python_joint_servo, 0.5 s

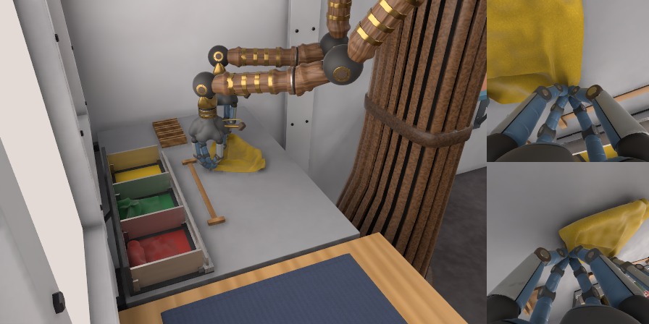R joints -5 -8 27 99 25 -91 -66, 477 -327 37, 14 33 -94, 68 65 33, 8, tips 0 -12 180, 14 2 182, 1 15 181, -9 -1 179. L joints -54 26 23 58 -10 -83 -37, 561 -174 21, 0 0 -100, -31 95 0, 6, tips 0 13 180, 13 1 181, 0 -12 182, -15 1 181. Torso joints 605. Base. Camera 867 998 794, -29 -79 -54, -94 35 -2
right.servo_j([-0.095, -0.146, 0.478, 1.725, 0.429, -1.585, -1.157])
right.gripper.move(0.008)
right.move_thumb(0.000, -0.012, 0.180)
right.move_index(0.014, 0.002, 0.182)
right.move_middle(0.001, 0.015, 0.181)
right.move_ring(-0.009, -0.001, 0.179)
left.servo_j([-0.939, 0.458, 0.393, 1.014, -0.174, -1.440, -0.652])
left.gripper.move(0.006)
left.move_thumb(0.000, 0.013, 0.180)
left.move_index(0.013, 0.001, 0.181)
left.move_middle(0.000, -0.012, 0.182)
left.move_ring(-0.015, 0.001, 0.181)
torso.move(0.605)
base.move(0.000, 0.000, 0.000)

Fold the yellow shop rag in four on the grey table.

right.servo_j([-0.092, -0.152, 0.478, 1.788, 0.433, -1.638, -1.135])
right.gripper.move(0.000)
right.move_thumb(0.000, 0.003, 0.171)
right.move_index(-0.011, 0.000, 0.167)
right.move_middle(0.000, -0.007, 0.168)
right.move_ring(0.009, 0.000, 0.168)
left.servo_j([-0.971, 0.447, 0.428, 1.092, -0.185, -1.504, -0.664])
left.gripper.move(0.000)
left.move_thumb(0.000, -0.002, 0.172)
left.move_index(-0.011, 0.000, 0.167)
left.move_middle(0.000, 0.013, 0.167)
left.move_ring(0.009, 0.000, 0.167)
